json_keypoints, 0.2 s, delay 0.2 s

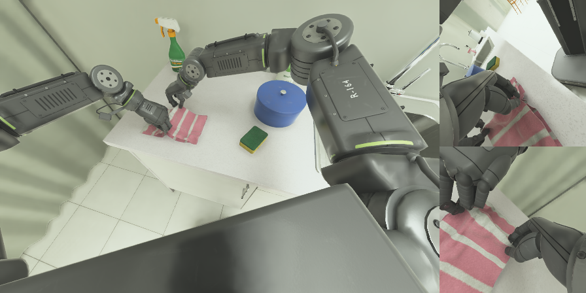R 589 23 970, 1 0 -100, 53 85 1, 0, tips 13 33 103, 20 46 105, 5 45 104, -9 36 47, -19 35 43. L 490 89 969, 13 -8 -99, 53 85 1, 0, tips 15 -36 102, 20 -47 104, 6 -45 104, -9 -36 47, -18 -36 43. Camera 121 -17 1391, 50 -14 -86, -26 -97 0
{"right": {"points": [587.6, 22.9, 1089.7, 583.7, 14.9, 969.6, 594.4, 31.9, 969.8], "thumb": [13.3, 32.6, 103.4], "index": [19.5, 45.6, 104.9], "middle": [5.1, 44.9, 104.2], "ring": [-8.9, 36.1, 46.9], "little": [-18.6, 35.3, 42.7]}, "left": {"points": [473.7, 97.9, 1087.9, 495.1, 97.1, 969.3, 484.5, 80.2, 969.2], "thumb": [14.6, -36.2, 102.5], "index": [19.8, -46.9, 104.3], "middle": [6.2, -45.1, 104.5], "ring": [-8.6, -36.4, 47.0], "little": [-18.3, -35.5, 43.0]}}

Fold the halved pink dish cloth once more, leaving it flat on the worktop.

{"right": {"points": [587.4, 23.0, 1089.5, 583.5, 15.1, 969.4, 594.1, 32.0, 969.6], "thumb": [14.3, 47.5, 97.4], "index": [18.0, 37.8, 101.8], "middle": [4.6, 38.4, 101.0], "ring": [-9.1, 36.2, 46.8], "little": [-18.1, 35.5, 43.4]}, "left": {"points": [473.9, 97.3, 1084.1, 501.6, 106.5, 965.7, 478.4, 69.6, 965.4], "thumb": [12.6, -16.7, 104.5], "index": [19.8, -63.5, 105.3], "middle": [5.2, -62.7, 105.5], "ring": [-8.6, -34.9, 51.5], "little": [-17.3, -33.4, 48.1]}}
